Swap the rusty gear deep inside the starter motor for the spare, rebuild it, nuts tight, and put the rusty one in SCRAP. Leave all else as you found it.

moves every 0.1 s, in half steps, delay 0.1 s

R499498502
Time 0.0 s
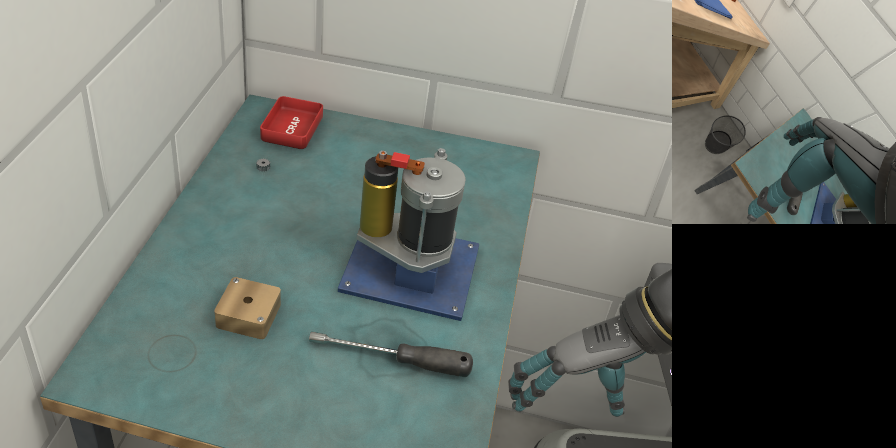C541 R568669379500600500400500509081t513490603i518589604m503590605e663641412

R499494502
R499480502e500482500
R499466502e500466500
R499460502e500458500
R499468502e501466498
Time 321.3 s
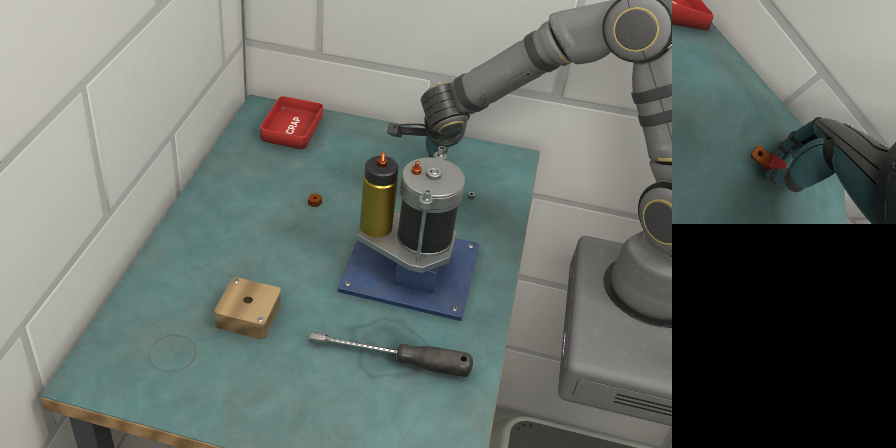C541 R557718545500600500527500596014t512524605i519550606m503552605e609622495

R469394429500502500500
R464394414500502500500t503515496i498489496
R464394409500504500500
R462394407
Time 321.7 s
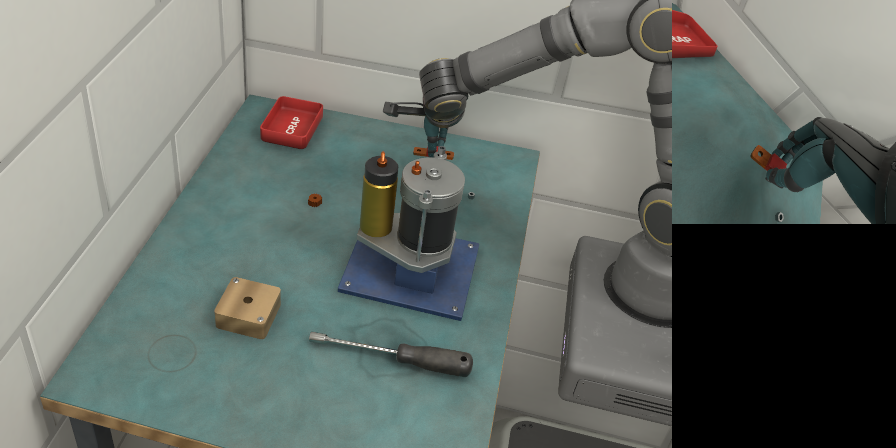C541 R553702536500600501528500596014t512524605i519550606m503552605e613617487

R462394407501504498500
R461394406
R461396406499504497500
R461396406498504499500e492500488
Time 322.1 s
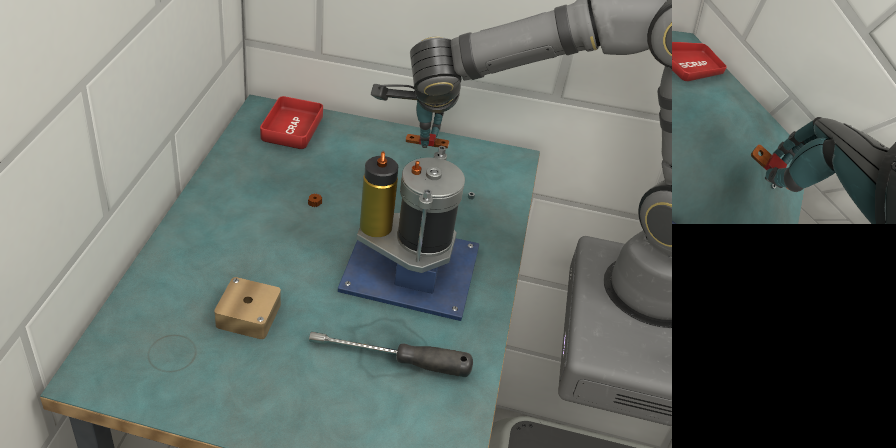C541 R547686521500600501530499595014t513524605i517550606m503551605e615615479

R461400404500504500500e484504496
R460406402500504500500
R458420395501504498500
R456438389501504498500
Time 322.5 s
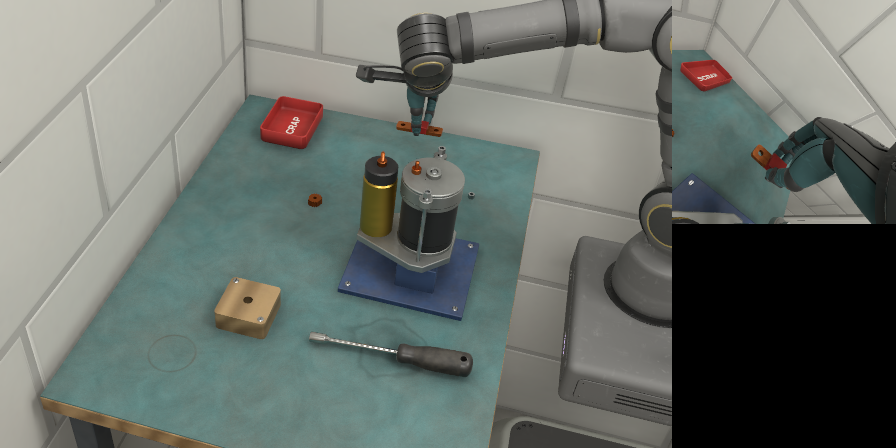C541 R541670506500600501532499595014t513524605i517550606m503551605e613615478

R459462399
R466484415500504500500
R477512442
R487530467
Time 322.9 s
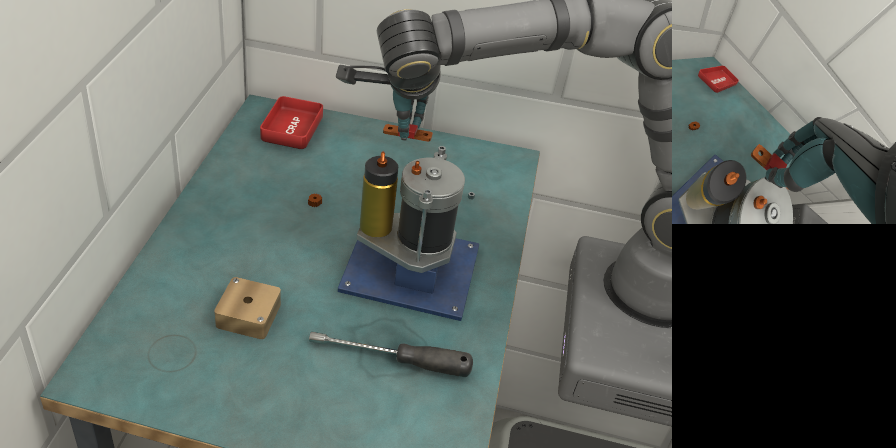C541 R535662490501600502534498594014t513524605i517550606m503551605e605618478

R492530486
hold
hold
hold
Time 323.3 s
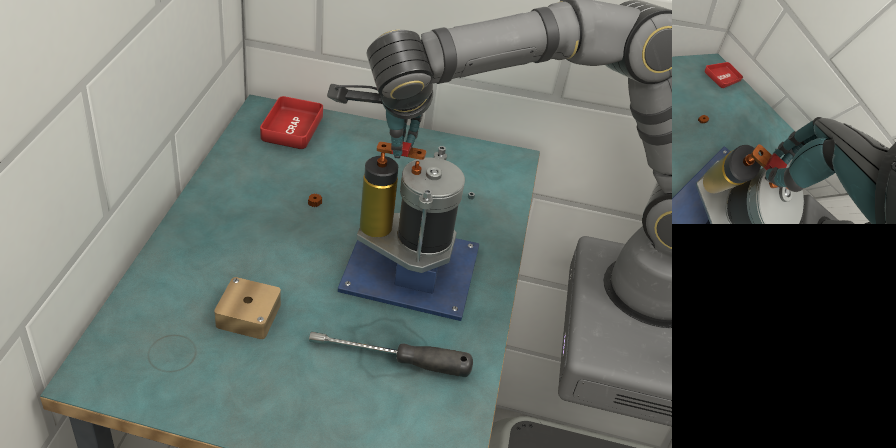C541 R533666486501600501535498594014t513524605i517550606m503551605e602619477

hold
R502500501503496503500
R502500501504492506500
hold
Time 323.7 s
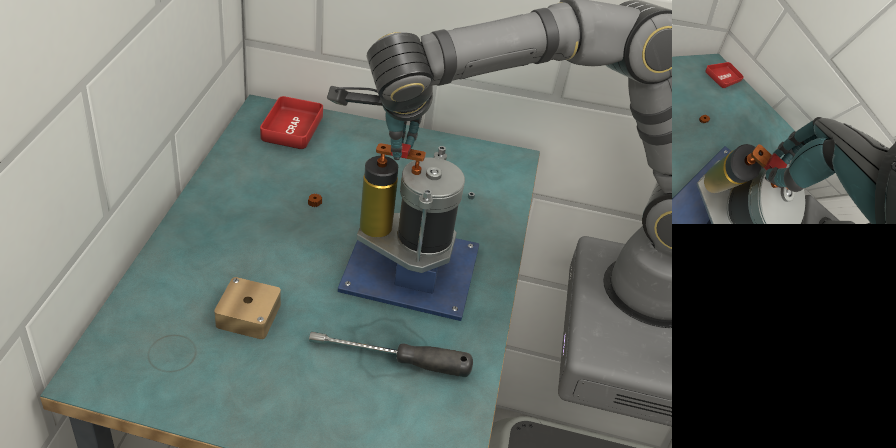C541 R533666486500600502534498594014t513524605i517550606m503551605e602619477

R502500501503494503500
hold
hold
hold
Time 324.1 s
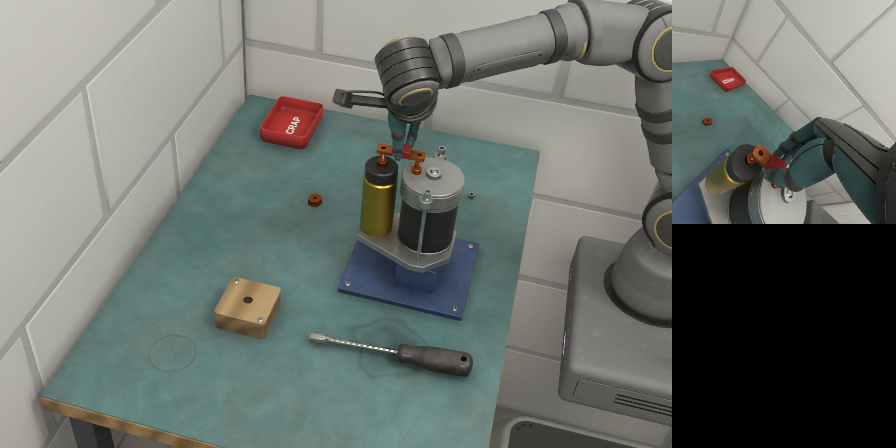C541 R533666485498600504531497595014t513524605i517550606m503551605e604618476

hold
R499500502
R499506502
R499510502
R501514503
R501514503
R501516503i500488495m500497499
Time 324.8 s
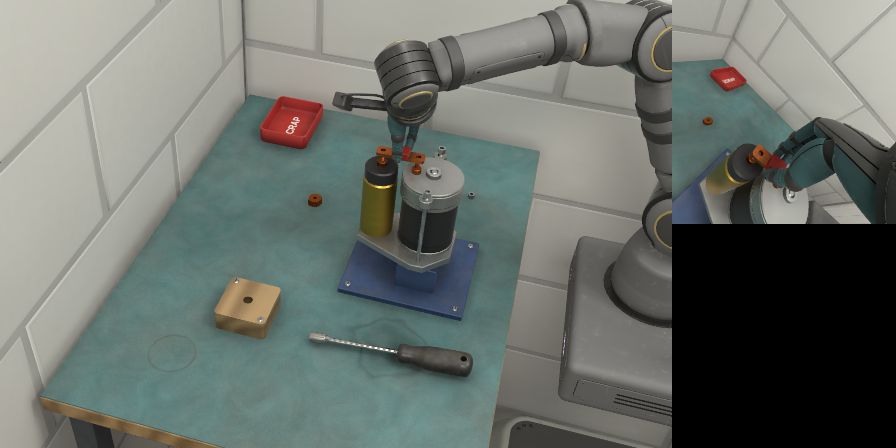C541 R533668486498600504531497595014t513524605i517550606m503551605e604618477

R499514502499500502500
R499516502
R499514502
hold
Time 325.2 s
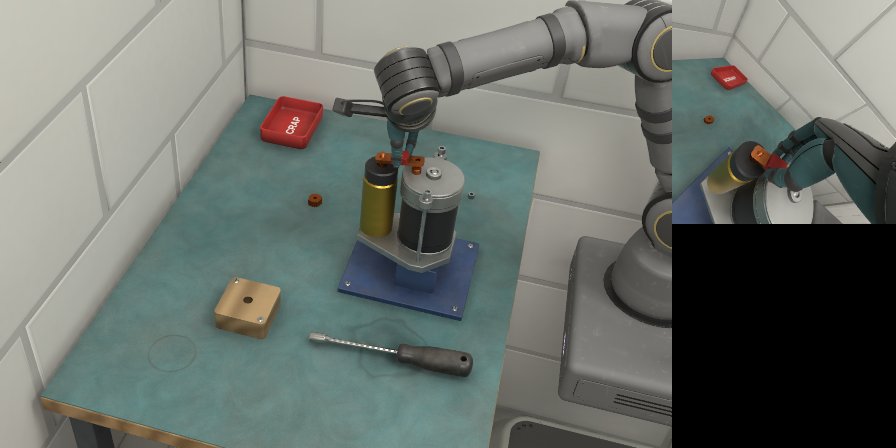C541 R533670486498600504531497595014t513524605i519550606m503552605e604618477

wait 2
Rt501512497i498492497m500498499
Rt500504499i499497499m500499500
Rt500499500i500501500m500501500
Rt500498500i501501500m500501500
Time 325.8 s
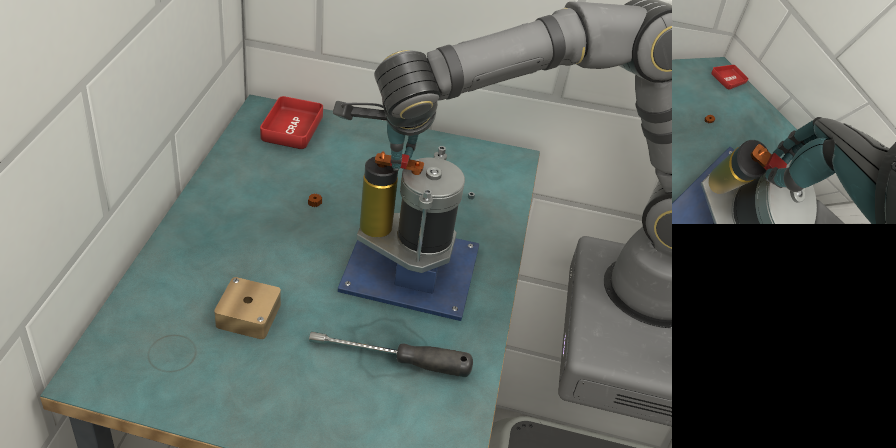C541 R533671486497600504531497595015t513524605i518550606m503552605e604618477

Rt500498500i501502500m500502500
Rt500498500i500502500m500503500
Rt500495500i500507500m500506500
Ri499509500m500507500
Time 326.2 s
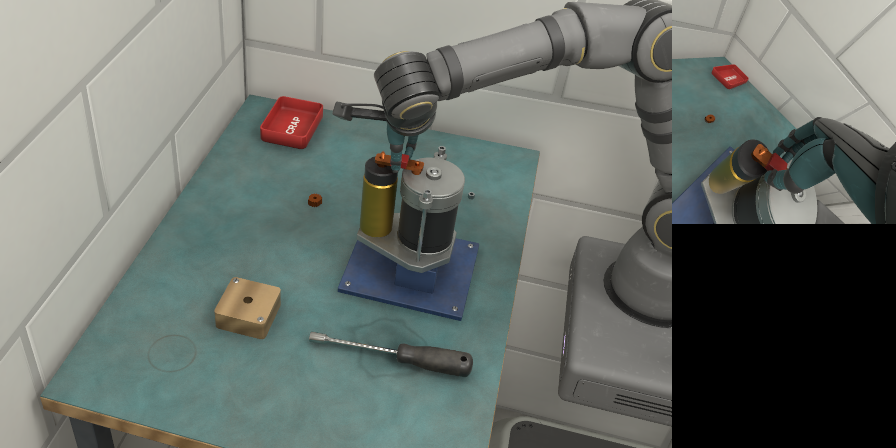C541 R533671486497600504531497595020t513521605i519553606m503555605e604618477

Rt500497499m500505500
Ri499504499
Rt500501500
hold
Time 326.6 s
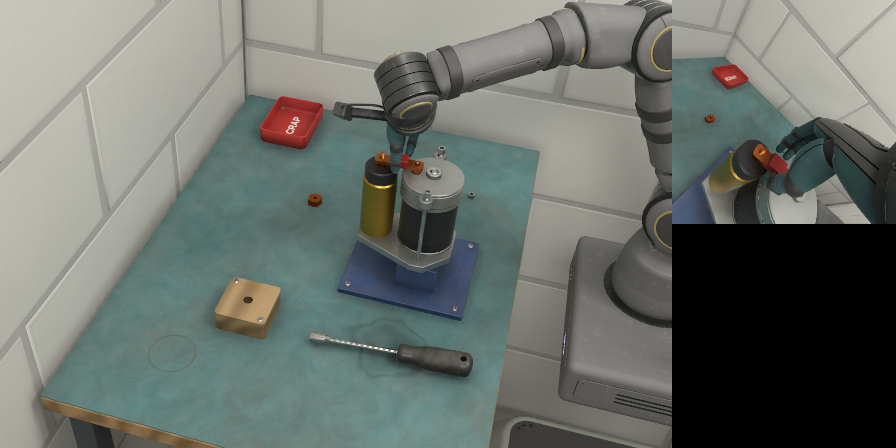C541 R533671486497600504531497595031t513517604i518561605m503560605e604618477

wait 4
R502496501
R502482501
R502468501
R499468502
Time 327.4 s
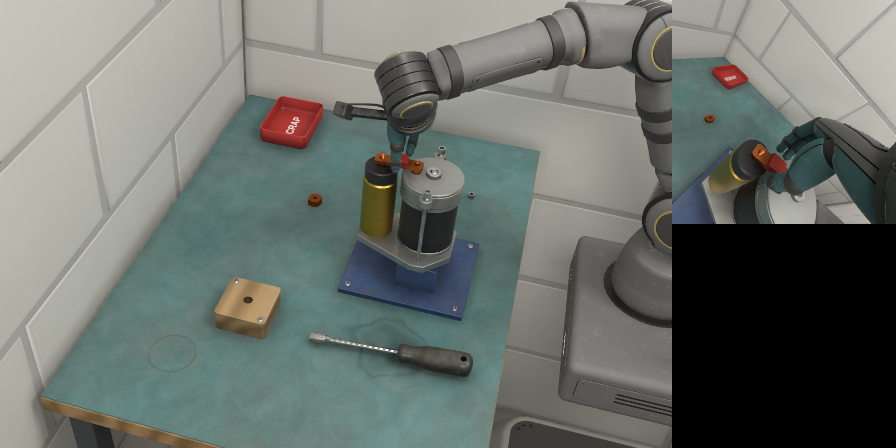C541 R533671486497600504531497595030t513518605i518561605m503560605e604618477

hold
R499490502
hold
hold
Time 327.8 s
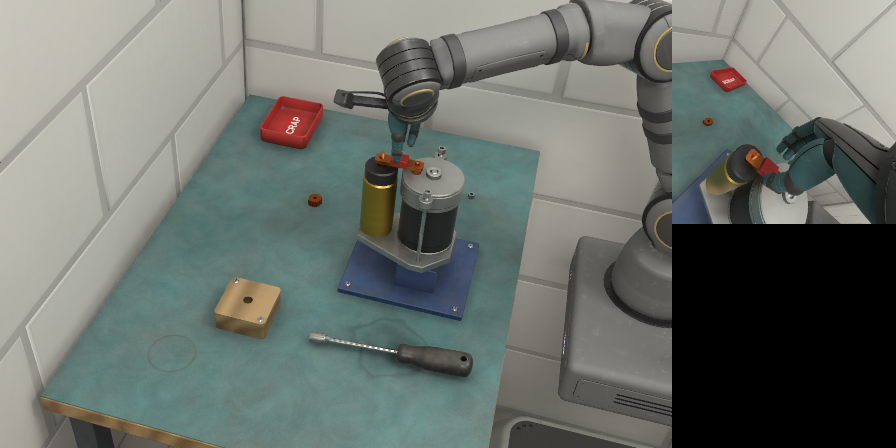C541 R533667486497600504531497595030t513518605i518561605m503560605e605618476

hold
Rt500497500i500504501m500497498
Rt500488501i498513502m501486489
Rt500478500i496522500m501478474
Rt500475499i495523498m502480466
Rt500481498i497516497m501489471
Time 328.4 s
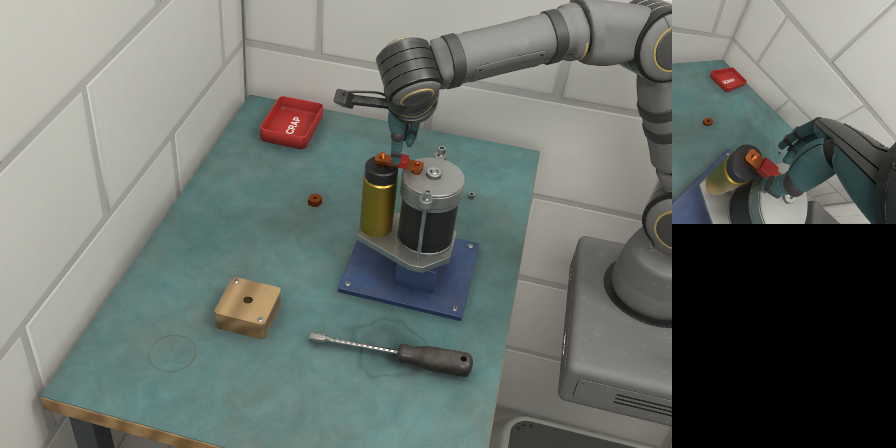C541 R533667486497600504531497595039t513508606i516573607m504547594e605618476

hold
Rm500499493
Rm500500496
R501498503t500502501i500498501
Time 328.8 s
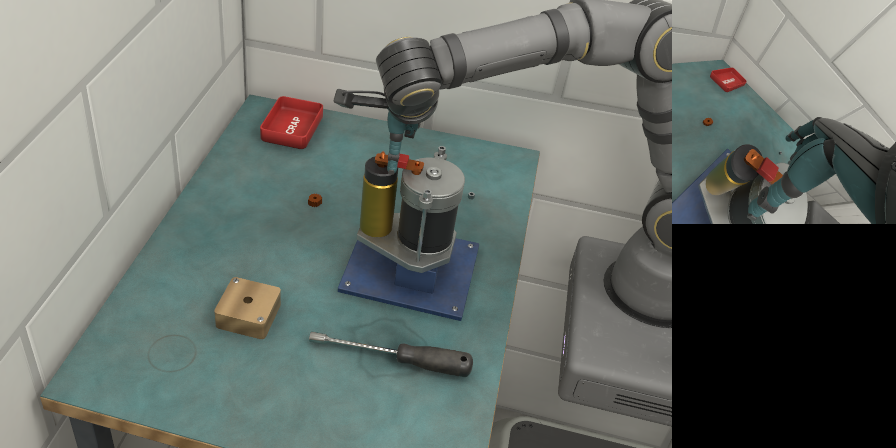C541 R533667486497600504531497595060t513490603i513589604m505536565e605618476

R508486512t500507501i499492501
R521476525500498500500t500510498i499489496
R544478549498496499500t500512494i499489493
R565490571i500488486
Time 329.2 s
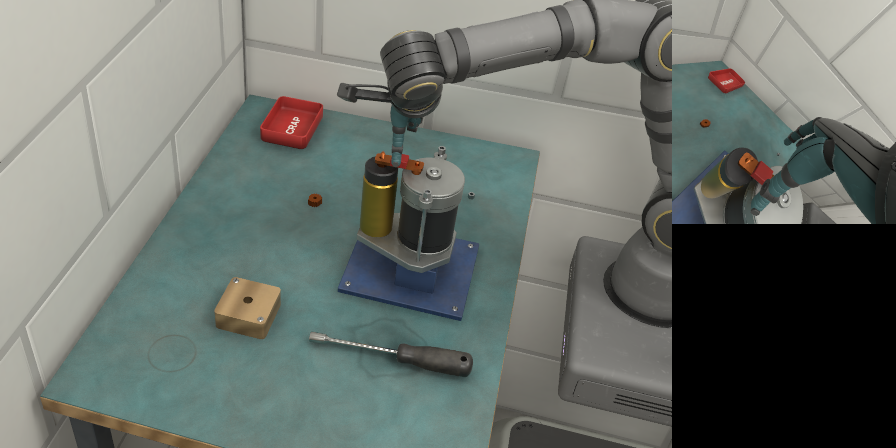C541 R535665488497600504531497595049t512496603i512578604m505536563e606617476

R581502590499494497500i501490490
R589510600497494497500t497498492i501490493
R587516597497494497500i501497498
R582526589498494499500t499499487i500496499
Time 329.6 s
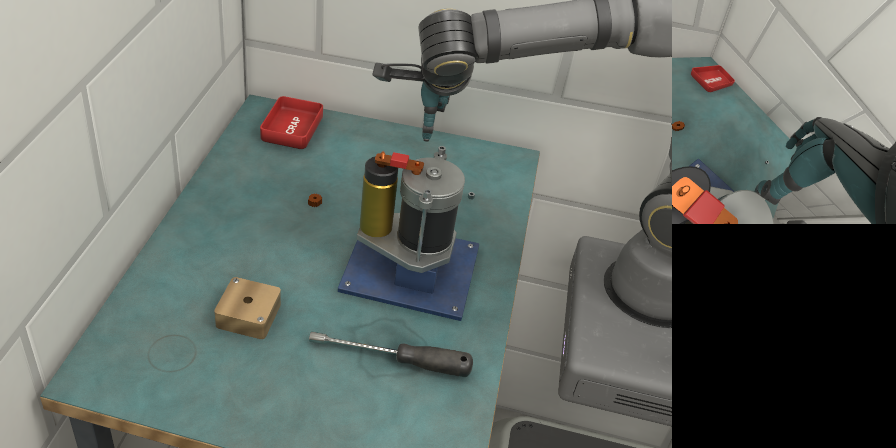C541 R547665501498600502527498596030t514508602i513566591m505536563e619613471

R570550575498494499500t500506492i500498500
R559576565t500504498i500499500
R551600558i501496500m500500498
R548614554499498497500t500502498i500499500m500500499
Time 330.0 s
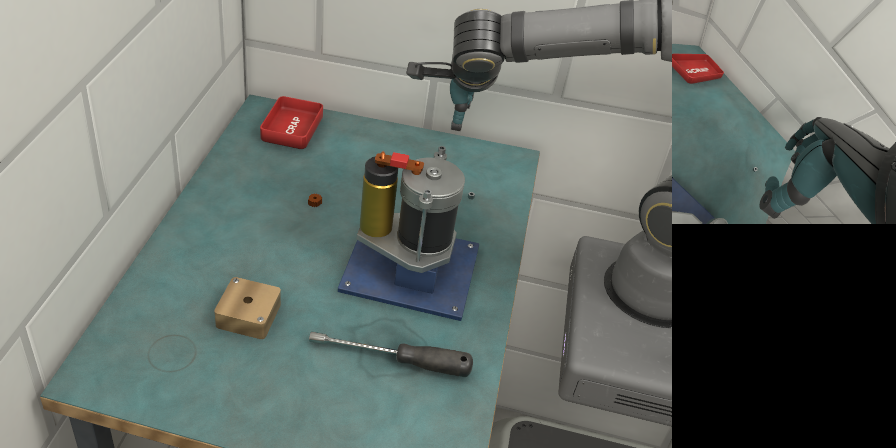C541 R557673512499600501525499597027t513511593i513563591m505536563e628612464

R549622553499496497500
R547624552m500500501
R546628549498496499500t500504499
R541628545t500502500i500497500m500501500
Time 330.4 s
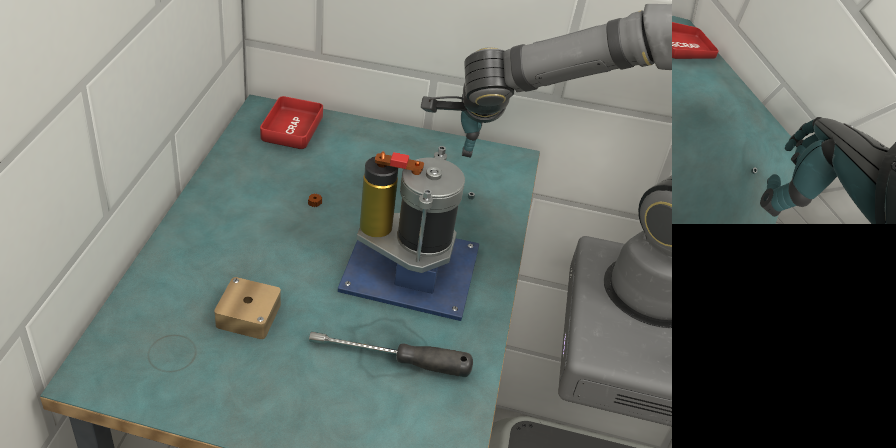C541 R565692521500600501523499597024t513513590i514562591m505536562e627611466

R536630539t500501500i500501500
R530624533500496500500i500499500
R523608524t501501500i500502500
R514584514t500502500e469516561
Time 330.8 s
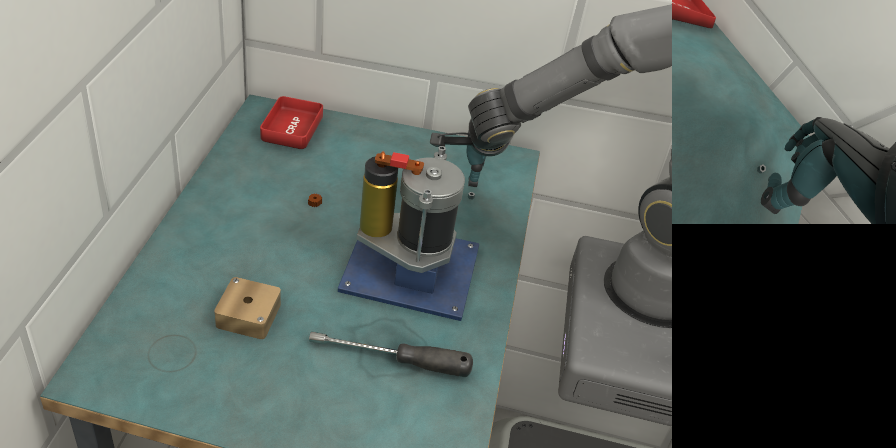C541 R570712527500600500522500598022t513514590i514562591m505537562e621613475

R506552507
R503526503t500501500
hold
hold
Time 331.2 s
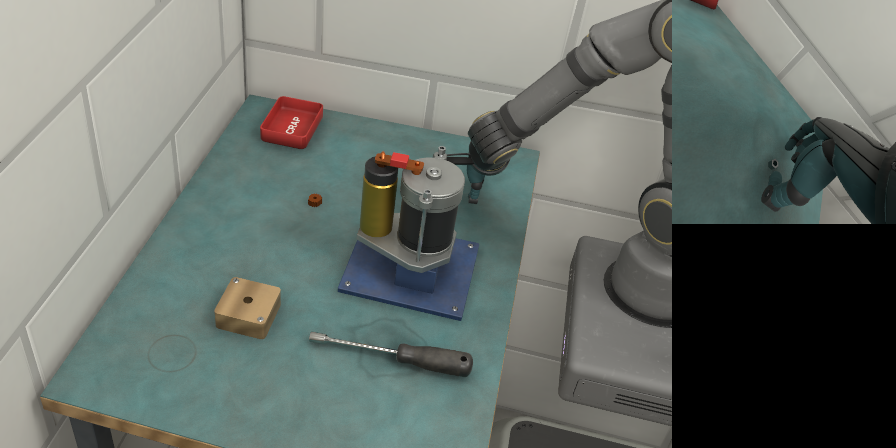C541 R572720528500600500521500598021t513516590i514563591m505537562e617615482

hold
hold
R499514502498496499500t500505500i500495500
R499526502498492499500
R499528502
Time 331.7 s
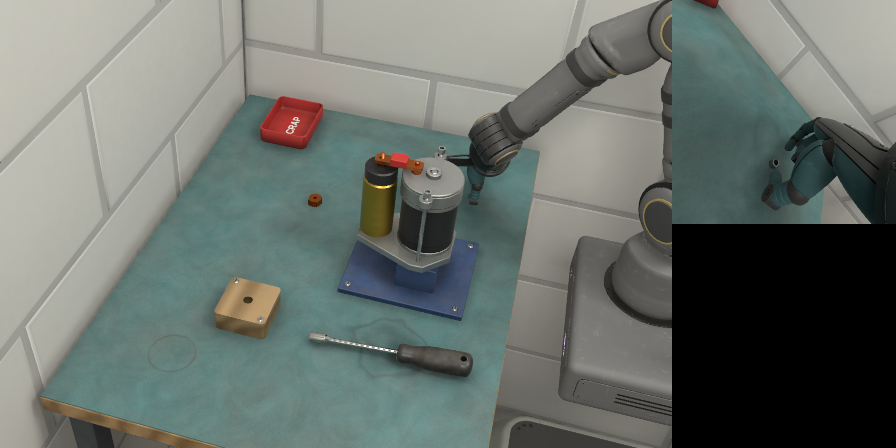C541 R572721528500600500520500598018t514518591i514561591m505537562e617615483

Rt501502500i501495500
Rt501501500i501495500
Rt501502500
Rt500503500i500495500
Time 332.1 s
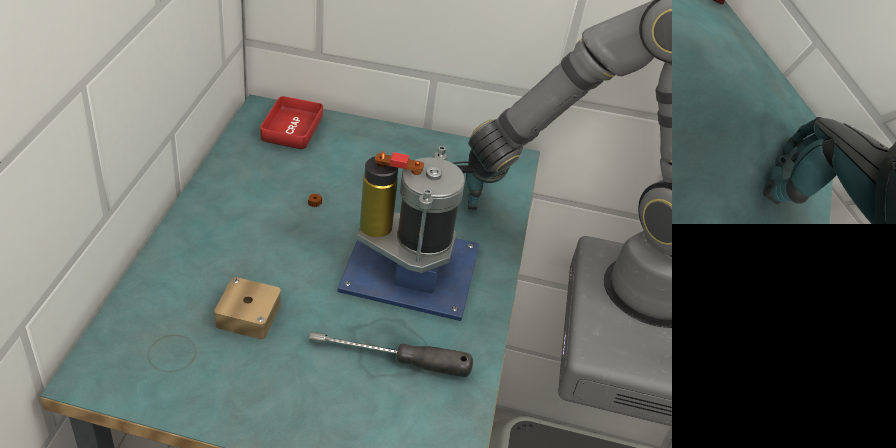C541 R572724528500600500518500598012t514521591i515555591m505537562e616616485

Rt500503500i500496501
Rt500503500i500496501
Rt500503500i500495501
Rt500503500i501495500
